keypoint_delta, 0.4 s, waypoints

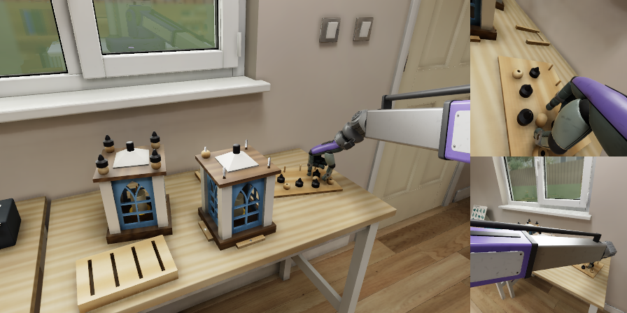R 283 511 897, -6 99 -9, -83 0 55, 19, tips 15 21 122, 15 74 123, 7 36 87, -9 31 78, -18 33 70. Base. Camera 550, 0 44 90, 100 -1 0

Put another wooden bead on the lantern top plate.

R499513499504499498496499503t499499500i500500500m500501500r500500500l500500500 B500500500
